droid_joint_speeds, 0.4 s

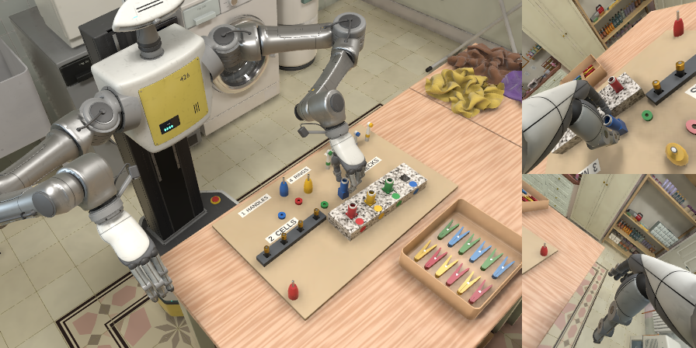R joints 54 89 -22 102 -98 86 -148, 567 -405 249, 0 0 -100, 100 -8 0, 104, tips 9 -10 133, 25 112 135, 7 113 135, -11 113 131. L joints 73 67 -74 127 51 -69 75, 625 180 69, 0 0 -100, -98 18 0, 20, tips 14 -25 134, 17 -76 135, 7 -47 80, -11 -44 71. Torso joints 619. Base. Camera 1128 -572 1076, -51 45 -73, 70 71 -6

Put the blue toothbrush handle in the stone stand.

[0.00, 0.00, 0.00, 0.00, 0.00, 0.00, 0.00, 0.00, 0.000, 0.000, 0.000, 0.000, 0.000, 0.000, 0.000, 0.000, 0.000, 0.000, 0.000, 0.000, 0.01, -0.02, 0.00, 0.00, -0.01, -0.05, 0.06, 0.91, 0.003, -0.015, 0.000, 0.000, 0.013, 0.000, 0.000, 0.000, 0.000, 0.000, 0.000, 0.000, 0.000, 0.000, 0.000, 0.000]
